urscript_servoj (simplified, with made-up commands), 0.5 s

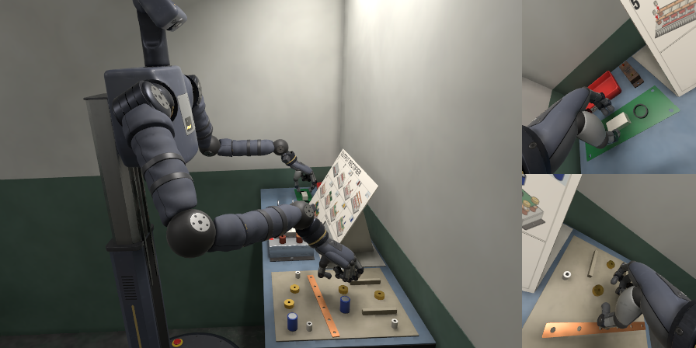R joints 30 42 -57 95 14 -63 68, 542 -243 893, 0 0 -100, 98 -22 0, 25, tips 17 19 107, 16 74 108, 6 44 74, -10 40 66, -21 39 60. L joints 2 39 -2 88 38 -52 2, 515 433 898, 0 0 -100, -100 -3 0, 36, tips 15 -21 125, 24 -73 125, 6 -73 125, -10 -40 66, -22 -39 60. Torso joints 868. Base. Camera 369 -1039 1475, -3 95 -32, 100 2 -4
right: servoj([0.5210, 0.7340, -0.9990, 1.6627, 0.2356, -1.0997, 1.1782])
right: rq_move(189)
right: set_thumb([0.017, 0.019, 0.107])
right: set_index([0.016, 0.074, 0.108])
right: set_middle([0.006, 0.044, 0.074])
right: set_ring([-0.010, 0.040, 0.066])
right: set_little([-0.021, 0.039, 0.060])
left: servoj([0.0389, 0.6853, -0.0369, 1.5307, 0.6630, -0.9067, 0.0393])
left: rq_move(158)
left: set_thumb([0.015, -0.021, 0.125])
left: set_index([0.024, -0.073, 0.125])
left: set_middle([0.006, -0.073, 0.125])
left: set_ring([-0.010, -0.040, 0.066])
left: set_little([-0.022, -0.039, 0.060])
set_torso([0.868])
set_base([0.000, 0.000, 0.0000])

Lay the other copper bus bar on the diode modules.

right: servoj([0.4946, 0.8210, -1.0116, 1.7179, 0.2814, -0.9961, 1.0991])
right: rq_move(208)
right: set_thumb([0.017, 0.023, 0.106])
right: set_index([0.017, 0.068, 0.108])
right: set_middle([0.006, 0.043, 0.075])
left: servoj([0.0381, 0.6853, -0.0367, 1.5321, 0.6622, -0.9070, 0.0401])
left: rq_move(159)
left: set_middle([0.006, -0.072, 0.125])
left: set_ring([-0.010, -0.040, 0.065])
left: set_little([-0.021, -0.039, 0.059])
set_base([0.000, 0.000, 0.0002])
